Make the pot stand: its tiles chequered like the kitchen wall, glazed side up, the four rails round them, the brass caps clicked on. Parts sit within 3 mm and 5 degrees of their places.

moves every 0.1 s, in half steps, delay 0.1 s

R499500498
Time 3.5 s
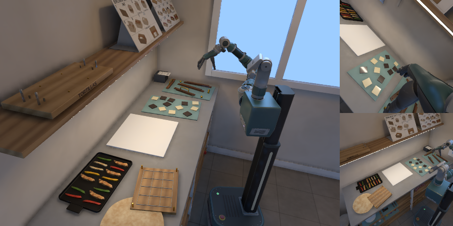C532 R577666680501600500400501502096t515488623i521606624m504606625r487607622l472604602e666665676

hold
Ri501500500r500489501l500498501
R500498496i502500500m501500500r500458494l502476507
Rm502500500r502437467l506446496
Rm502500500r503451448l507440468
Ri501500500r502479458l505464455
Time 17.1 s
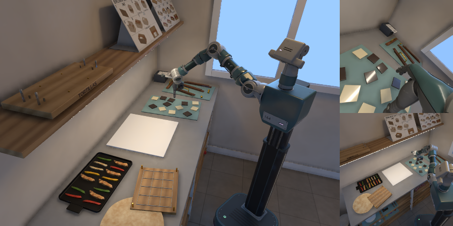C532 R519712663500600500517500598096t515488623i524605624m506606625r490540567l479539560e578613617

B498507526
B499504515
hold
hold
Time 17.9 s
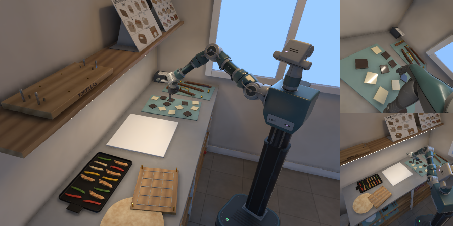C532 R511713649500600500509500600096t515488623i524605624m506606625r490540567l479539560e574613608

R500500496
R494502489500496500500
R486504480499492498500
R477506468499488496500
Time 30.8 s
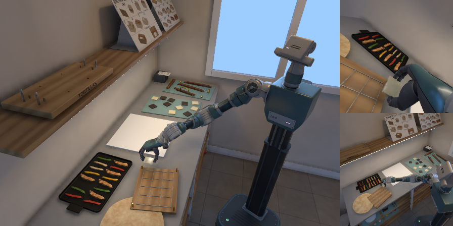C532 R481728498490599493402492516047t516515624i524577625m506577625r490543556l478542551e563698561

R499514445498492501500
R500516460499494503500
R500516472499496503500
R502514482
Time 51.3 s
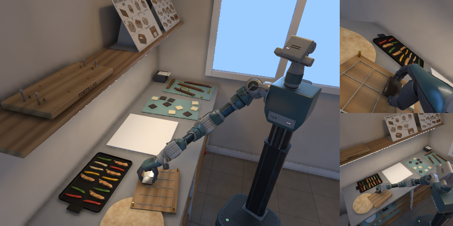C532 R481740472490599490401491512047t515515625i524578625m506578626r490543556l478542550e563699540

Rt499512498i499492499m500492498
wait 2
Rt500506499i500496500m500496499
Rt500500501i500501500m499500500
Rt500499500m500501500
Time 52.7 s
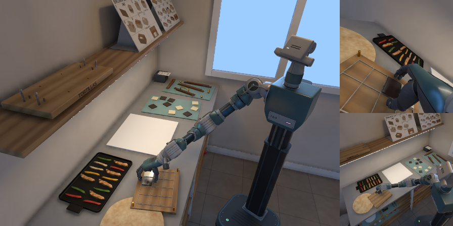C532 R481740472490599490401491512062t515509625i524585626m507586626r490541560l478540554e563699540

Rl501500504
hold
Rr500500502
Rr500501502
R503492501t500504500i500495500m500495500
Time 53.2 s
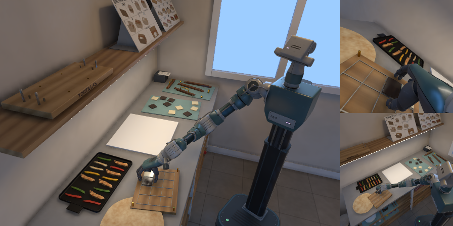C532 R481740472490599490401491512062t515508625i524585626m506585626r490539565l479539559e563699540

R501484504502500499500
R493478515503500497500t499504500i500495500m500495500
R483480528506500493500t499504500i500495500m500494500
R475484537507500491500t500504500i500495500m500494500
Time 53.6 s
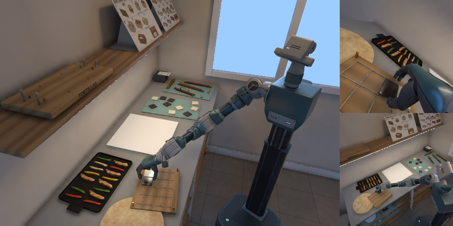C532 R480737474492599492401493512053t515512625i524579626m506580626r490540566l479539560e562698540

R474490539509498490500t500504500i500494500m500494500
R477492536508498493500t500504500i500494500m500494500
R483496528507500495500t500504500i500494500m500494500
R489496521t500505500i500494500m500494500e486484503
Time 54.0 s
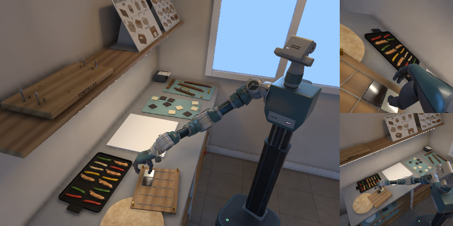C532 R474735482498600498401499511040t515517625i524572626m506572626r490540566l479539560e559694541

R491496516504500499500t500505500i500494500m500494500
R494498513t500505500i500494500m500494500
R498498507t500505500i500494500m500494500
R501496504500500500500t500506500i500494500m500494500
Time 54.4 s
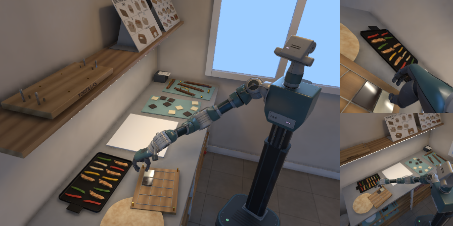C532 R472735485499600500401499511028t515522625i524565626m506565626r490540566l479539560e557692542

Rt500506500i500494500m500494500
R503498501t500506500i500494500m500494500
Rt500506500i500493500m500494500
Rt500506499i500493499m500494499
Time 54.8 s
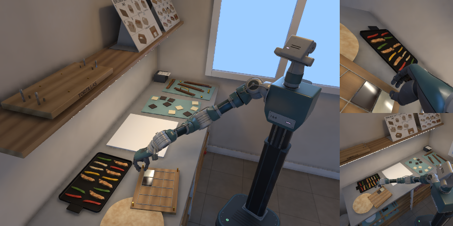C532 R472735486500600500401500511012t515530625i524557626m506556626r490540566l479539560e557692542

Rt500506499m500495499
Rt500505500
Rt500504500
Rt500504500
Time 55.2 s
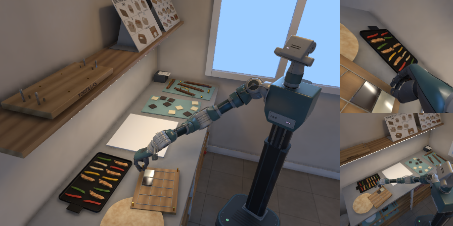C532 R472735486500600500401500511000t515537624i524551625m506551625r490540566l479539560e557692542

R503502501t500505500
R503512501
R503518501t500501500i499500500
R504514500t500506498i499497499m500497499r500500499l500500499
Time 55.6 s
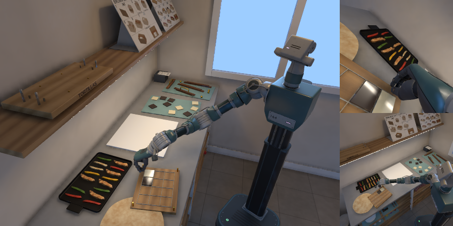C532 R472737486500600500401500511000t515540625i524551625m506551625r490540566l479539560e557692542

R506508500t501510496i498494498m500495497r500500497l500500497
R508502499t501509497i499495499m500496498l501500497
R512498498t500503499i500498500m500499500r500500497
R513498500t500502499m500499500r500500497l500500498
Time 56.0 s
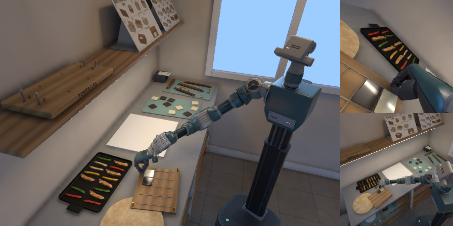C532 R472739486500600500401500511000t515542624i524550625m506549625r490540563l479540557e557693542

R511498500t500503499i499498499l500500498
R506496500r500501498l500501498
R504490499
R502480499
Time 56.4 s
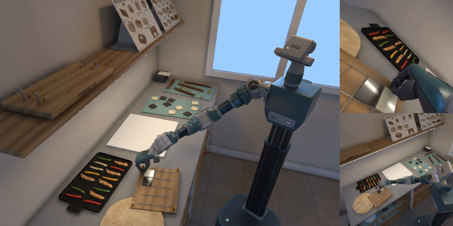C532 R474738486500600500401500511000t515541624i523550625m506550625r490541560l479540554e558693543

R501478502
Rl500500501
hold
hold
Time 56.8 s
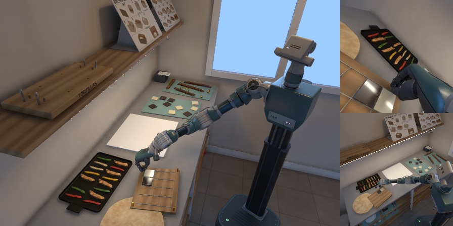C532 R474736486500600500401500511000t515541624i523550625m506550625r490541560l478541555e557693543

R503486503t500501500i500501500m500502500r500500501
R506474511t500487501i502515502m500514501r500500502l500500501
R509466531t500474501i501527501m501526501r500500503l500500502
R515466552t500470500i500531500m500526500r500501504
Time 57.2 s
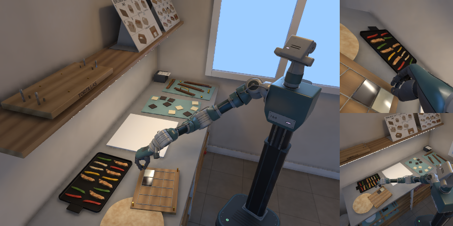C532 R474733487499600500401500511001t515539625i524554626m506554625r490541561l478541555e557692544

R522474577t500479499i499520498m500520499r500500502l500500502
R527486595499500498500i499510499m499512499r500500502
R528494605
R529498607r500499501
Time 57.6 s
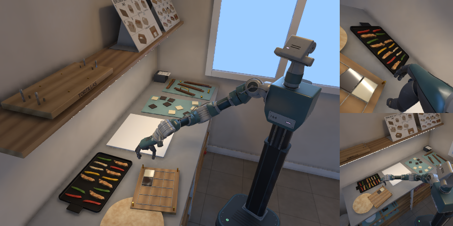C532 R477728502500600500401500511059t515509624i524584625m506583625r490541565l478541558e559693560

R529500607m500501500r500499501l501499501e527480607
R530500608
R530498608
R531500606l500499501
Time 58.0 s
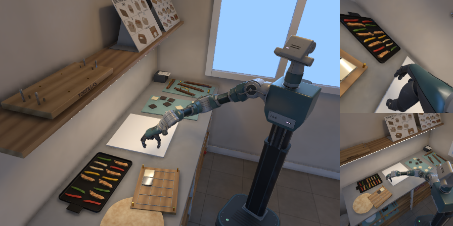C532 R483728525500600500401500511063t515508624i524585626m506585625r490540566l479540559e565690583

R531500606
R530500608
R530500608
R530500608
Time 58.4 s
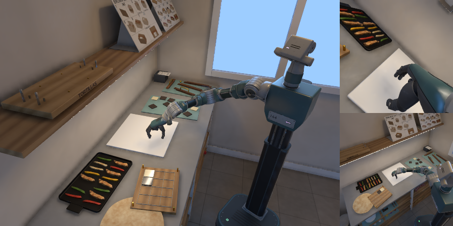C532 R489728550500600499401500511063t515508624i524585626m506586625r490540566l478539560e575684602

R530500608
R530500608
R529500607
R531500606
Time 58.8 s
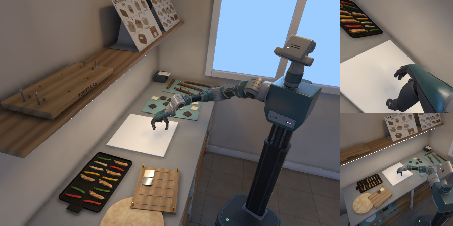C532 R495728573500600499401500510063t515508624i524585626m506586625r490540566l478539560e590685612

R531500606
R529500607
R528500605
R528500605e544484520
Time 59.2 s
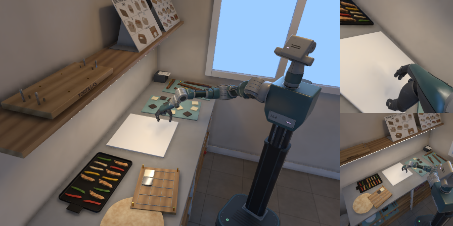C532 R501728597500600499401500510063t515508624i524585626m506586625r490540566l478539560e604685617

R528498605e538498509
R528498605e530512500
R528504603e523508500
R528506603503498501500
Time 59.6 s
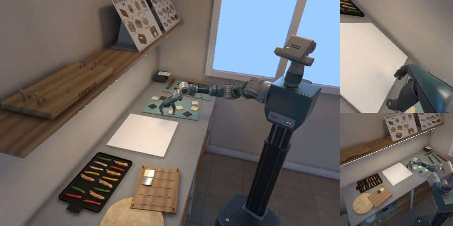C532 R506728620500600499401500510063t515508624i524585626m506586625r490540566l478539560e613685619

R527508595
R524512583
R519518568
R515524552
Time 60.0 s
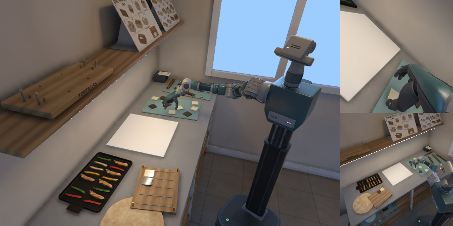C532 R511730639500600500400500509063t515508624i524585626m506586625r490540566l478539560e616683621

R509526537
R507524525
R505520513
R504516505
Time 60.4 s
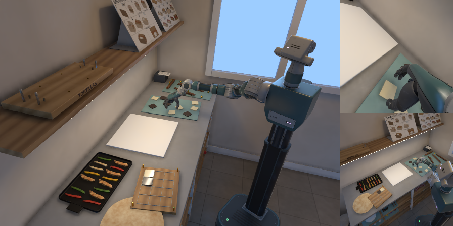C532 R513735647500600500400500509063t515508624i524585626m506586625r490540566l478539560e616684620

R502510499
R501506497
R501504497
hold
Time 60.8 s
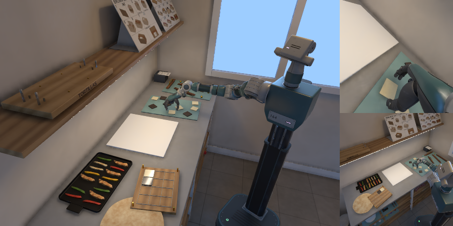C532 R513738648500600500400500509063t515508624i524585626m506586625r490540566l478539560e616685620

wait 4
R499500496
R498500494
hold
R500498494
